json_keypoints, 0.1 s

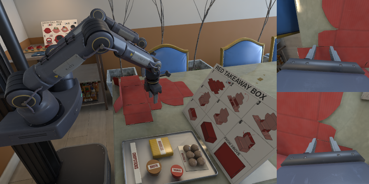R 585 -22 53, 5 15 -99, 26 -96 -13, 45. L 581 296 58, -1 -8 -100, -3 -100 8, 45. Base. Camera 421 -770 571, 9 85 -52, 99 -14 -5
{"right": {"points": [579.3, -40.7, 171.3, 576.7, 8.8, 57.2, 593.9, -53.7, 48.5]}, "left": {"points": [581.3, 305.9, 177.7, 579.6, 263.5, 60.8, 581.8, 328.6, 55.4]}, "base": [0.0, 0.0, 0.000]}

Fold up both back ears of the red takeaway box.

{"right": {"points": [591.7, -53.2, 172.6, 591.1, -10.2, 55.9, 594.4, -75.3, 50.3]}, "left": {"points": [584.7, 308.2, 172.5, 585.1, 265.6, 55.7, 583.9, 330.8, 50.2]}, "base": [-0.1, 0.2, 0.000]}
